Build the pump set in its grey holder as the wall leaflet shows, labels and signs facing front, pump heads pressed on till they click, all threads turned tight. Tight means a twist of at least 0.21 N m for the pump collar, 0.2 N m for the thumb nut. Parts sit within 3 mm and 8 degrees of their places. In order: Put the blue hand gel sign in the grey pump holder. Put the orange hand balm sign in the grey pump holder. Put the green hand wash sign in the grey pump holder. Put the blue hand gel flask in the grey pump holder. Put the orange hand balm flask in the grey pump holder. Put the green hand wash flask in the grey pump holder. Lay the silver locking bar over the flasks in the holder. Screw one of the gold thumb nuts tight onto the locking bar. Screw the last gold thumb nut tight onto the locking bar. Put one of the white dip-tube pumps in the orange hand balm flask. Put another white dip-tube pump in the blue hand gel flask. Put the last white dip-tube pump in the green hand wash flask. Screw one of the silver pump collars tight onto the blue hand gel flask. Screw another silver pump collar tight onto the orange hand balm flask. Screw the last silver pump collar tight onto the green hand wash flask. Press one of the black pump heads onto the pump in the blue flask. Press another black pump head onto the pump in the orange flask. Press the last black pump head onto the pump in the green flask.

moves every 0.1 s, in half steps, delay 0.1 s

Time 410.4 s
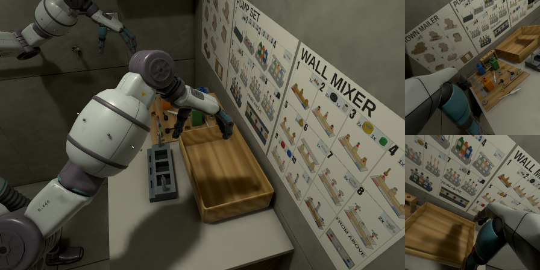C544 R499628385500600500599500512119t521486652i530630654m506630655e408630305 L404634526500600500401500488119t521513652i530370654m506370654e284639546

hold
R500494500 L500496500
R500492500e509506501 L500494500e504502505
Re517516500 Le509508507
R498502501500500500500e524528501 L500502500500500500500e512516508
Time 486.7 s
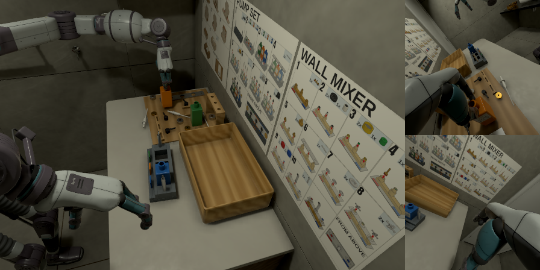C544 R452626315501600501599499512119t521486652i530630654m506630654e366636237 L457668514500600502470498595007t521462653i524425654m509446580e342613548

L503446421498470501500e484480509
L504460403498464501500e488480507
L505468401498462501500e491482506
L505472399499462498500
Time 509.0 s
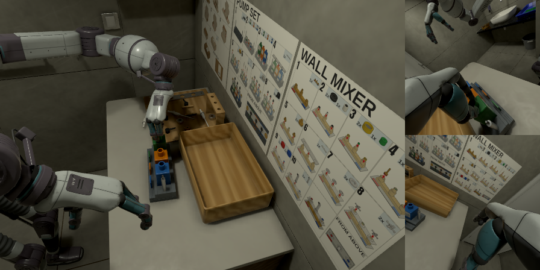C544 R452626315501600501599499512119t521486652i530630654m506630654e366636237 L460668422502600498510501600006t522460653i523422654m509445579e380621520

L500512500
L500512500
L500512500
L500510500
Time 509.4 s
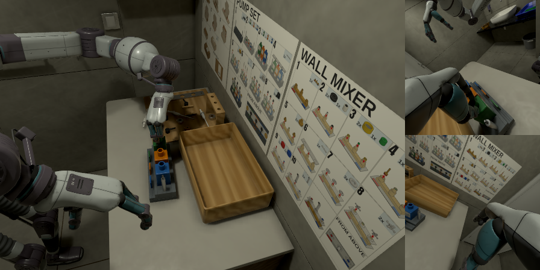C544 R452626315501600501599499512119t521486652i530630654m506630654e366636237 L460670422502600498510501600006t522460653i523422654m509445579e380622520

L500510500e500496500
L500510500
L501510502
L500512500
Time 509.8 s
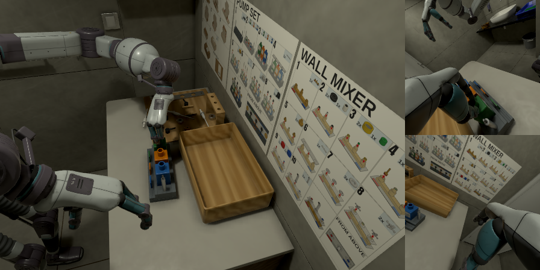C544 R452626315501600501599499512119t521486652i530630654m506630654e366636237 L460673422502600498510501600006t522460653i523422654m509445579e379623520

L500506500
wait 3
Lt502489497i502511497
Lt500499500i500501500
Lt500501500i500499500
hold
Lt500501500i500499500
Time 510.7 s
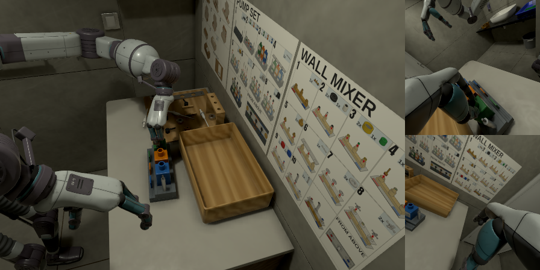C544 R452626315501600501599499512119t521486652i530630654m506630654e366636237 L460674422502600498510501600010t521462653i523420655m509445579e379623520

hold
Lt500505500i499495500m500500501
Lt500507500i499494500m500500502
Lm500502509
Lt500503500i500499500m500501511
Li500501500m500501509
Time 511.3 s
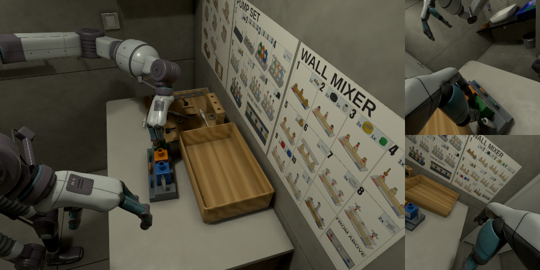C544 R452626315501600501599499512119t521486652i530630654m506630654e366636237 L460674422502600498510501600018t521468653i522415655m509445582e379623520

Lm500499506
hold
Lt500499500
hold
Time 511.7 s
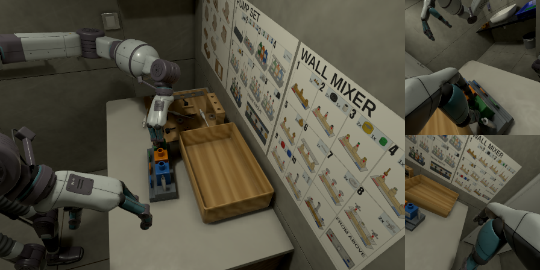C544 R452626315501600501599499512119t521486652i530630654m506630654e366636237 L460674422502600498510501600018t521469653i523415655m509446592e379623520

L500492500
L500480500
L500462500
L500446500
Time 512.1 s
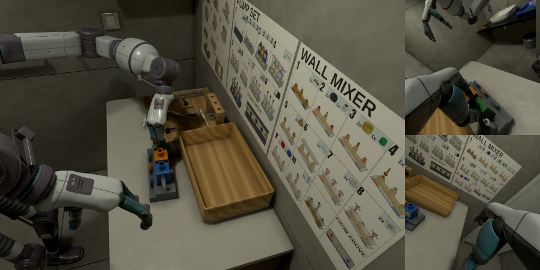C544 R452626315501600501599499512119t521486652i530630654m506630654e366636237 L460670422502600498510501600017t521468653i523415655m509446592e380622520

L500442500
L500454500
L500474500e504482500
L500490500
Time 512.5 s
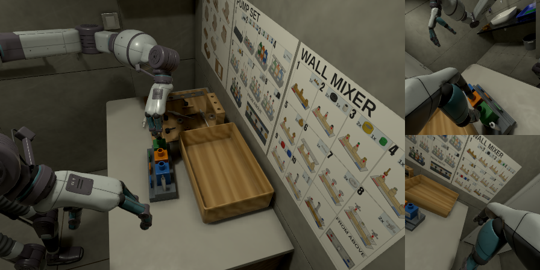C544 R452626315501600501599499512119t521486652i530630654m506630654e366636237 L460660422502600498510501600017t521468653i523415655m509446592e380618521

L500496500
hold
hold
Lt500502500i500498500
Lt500511502i499487502
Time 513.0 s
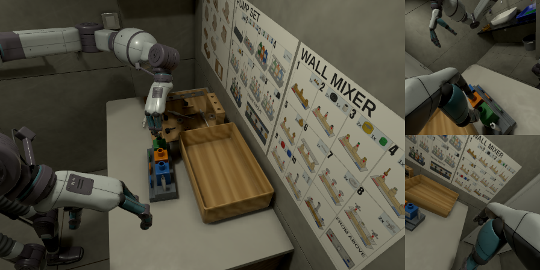C544 R452626315501600501599499512119t521486652i530630654m506630654e366636237 L460660422502600498510501600017t521468653i523415655m509446592e380617521

Lt500527502i499473502
Lt501534500i499462498
Lt501533497i500471496
Lt500522496i500482496
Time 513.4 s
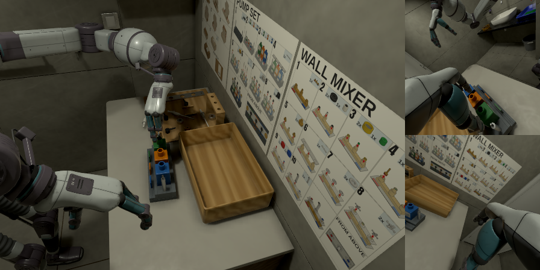C544 R452626315501600501599499512119t521486652i530630654m506630654e366636237 L460660422502600498510501600070t522502654i521378655m509445593e380617521

hold
hold
Lt500502500i500499500
hold
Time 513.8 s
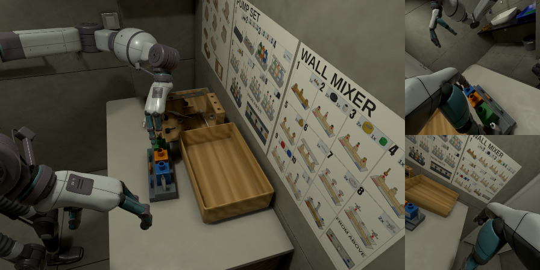C544 R452626315501600501599499512119t521486652i530630654m506630654e366636237 L460660422502600498510501600085t521513652i521371653m509445593e380617521

hold
L501488504t500494502i500501501
L502480514t500490501i500504501
L504490542500496500500t500489501i500507502
